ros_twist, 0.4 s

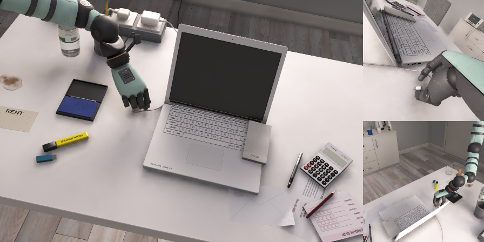R 438 -108 749, 16 2 -99, 35 -94 4, 10, tips 15 29 125, 22 64 126, 5 44 74, -11 40 66, -27 37 60. Base. Camera 274 -936 1628, 23 63 -74, 97 -22 11

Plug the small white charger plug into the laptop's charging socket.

twist: {linear: {x: -0.003, y: 0.016, z: 0.003}, angular: {x: -0.44, y: -0.15, z: 0.25}}
gripper: {position: 0.000}
thumb: {thumb_x: 0.000, thumb_y: 0.016, thumb_z: 0.000}
index: {index_x: -0.002, index_y: -0.023, index_z: 0.001}
middle: {middle_x: 0.000, middle_y: 0.000, middle_z: 0.000}
ring: {ring_x: 0.000, ring_y: 0.000, ring_z: 0.000}
little: {little_x: 0.000, little_y: 0.000, little_z: 0.000}
cmd_vel: {linear: {x: 0.000, y: 0.000}, angular: {z: 0.000}}
